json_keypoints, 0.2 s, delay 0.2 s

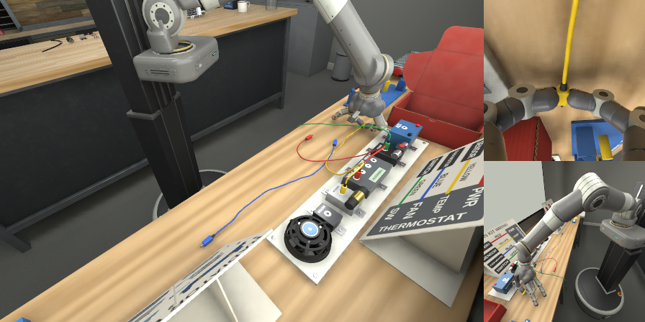R 759 130 839, 20 36 -91, -80 59 6, 7, tips 0 -18 157, 30 115 164, 0 13 159, -30 101 174. Base. Camera 544 -733 1356, -25 70 -67, 95 29 -5
{"arm": {"points": [734.9, 86.8, 948.0, 769.8, 121.9, 837.8, 747.9, 138.0, 839.4], "thumb": [0.0, -17.8, 156.6], "index": [30.3, 114.9, 164.4], "middle": [0.0, 12.7, 158.9], "ring": [-30.3, 100.7, 173.9]}, "base": [0.0, 0.0, 0.000]}

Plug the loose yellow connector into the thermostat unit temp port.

{"arm": {"points": [724.4, 93.7, 1009.9, 751.2, 110.1, 893.7, 733.9, 120.1, 892.8], "thumb": [0.0, -10.8, 153.7], "index": [30.3, 103.0, 172.2], "middle": [0.0, 1.8, 153.1], "ring": [-30.3, 94.3, 176.8]}, "base": [0.2, 0.0, 0.000]}
